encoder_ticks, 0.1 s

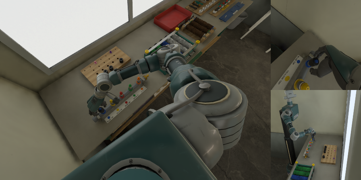R joints 51 36 -89 108 72 -48 -35, 350 49 111, 1 0 -100, -19 98 0, 44, tips 15 17 124, 24 77 125, 7 77 125, -10 40 66, -22 39 60. Torso joints 905. Base. Head -34 66. Camera 103 -37 753, 33 -23 -91, -57 -82 0
2627,2453,1041,3276,2871,1505,1652,44,15,17,124,24,77,125,7,77,125,-10,40,66,-22,39,60,905,0,0,2048,1656,2798

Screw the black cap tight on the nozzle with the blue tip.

2681,2387,1019,3178,3082,1385,1300,44,15,17,124,24,77,125,7,77,125,-10,40,66,-21,39,59,905,0,0,2048,1656,2798
